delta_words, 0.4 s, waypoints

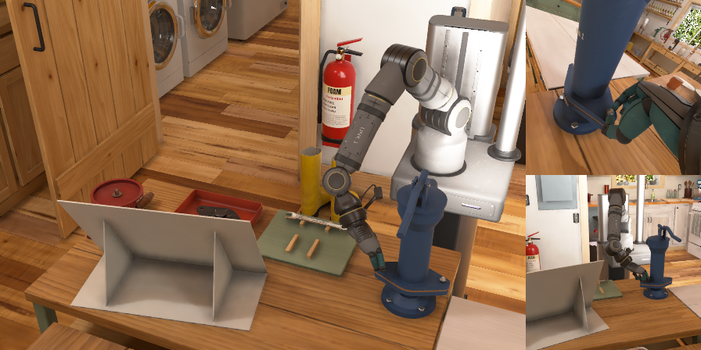R 247 960 1137, 38 92 -2, 11 -7 -99, 4, tips 13 26 90, 15 49 91, 6 37 58. Base. Camera 1035, -1 53 85, 100 2 0

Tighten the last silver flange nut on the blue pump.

R right 1 down 1 tipaway 2 cw 42 tipright 3 close 4t503508497i501495498m500500498 B500500500
